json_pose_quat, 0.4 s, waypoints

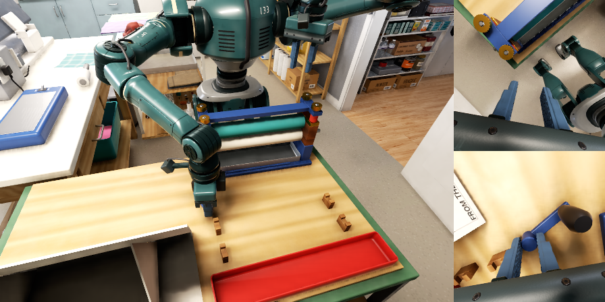R 561 -223 34, 0 0 -100, -98 20 0, 24. L 324 105 275, 0 0 -100, -81 -59 0, 36. Base. Camera 934 -265 548, -73 18 -66, 25 97 -1
{"right": {"position": [0.561, -0.223, 0.034], "rotation": [0.002, -0.634, 0.773, 0.000], "gripper": 0.024}, "left": {"position": [0.324, 0.105, 0.275], "rotation": [0.001, -0.892, 0.453, -0.002], "gripper": 0.036}, "base": [0.000, 0.000, 0.000]}

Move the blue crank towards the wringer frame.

{"right": {"position": [0.560, -0.211, 0.063], "rotation": [0.001, -0.647, 0.762, -0.001], "gripper": 0.014}, "left": {"position": [0.324, 0.105, 0.274], "rotation": [0.001, -0.892, 0.452, -0.001]}}
